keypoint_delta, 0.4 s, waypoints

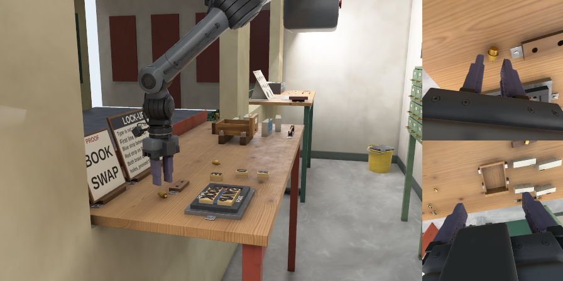R 20 -155 1872, 0 100 0, 29 0 96, 94. L -140 338 1060, 1 100 -1, 70 0 72, 29. Base. Camera 395, 0 21 98, 100 1 0

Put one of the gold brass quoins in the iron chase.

R500500500 L454502542561484445561484445 B500500500
